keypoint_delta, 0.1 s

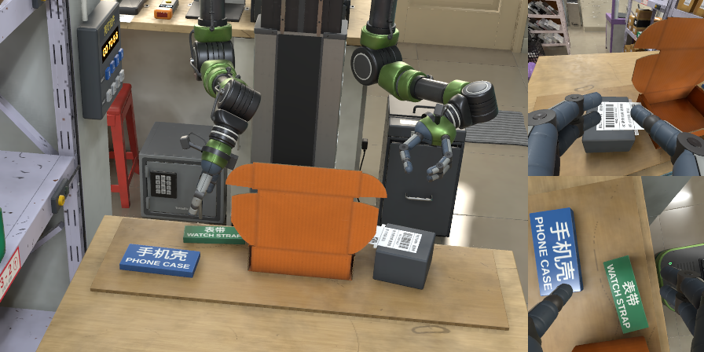R -106 998 1680, -31 95 5, 18 0 98, 96, tips 0 -57 145, 12 56 146, -12 56 146. L 371 900 1662, -37 42 -83, -91 -1 41, 31, tips 0 25 146, 12 -24 147, -12 -24 147. Base. Camera 1116, 2 49 87, 100 -4 0

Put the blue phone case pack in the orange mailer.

R466511437498498493500502502t500500500i500500500m500500500 L501502500495500502503500498t500500500i500500500m500500500 B500500500
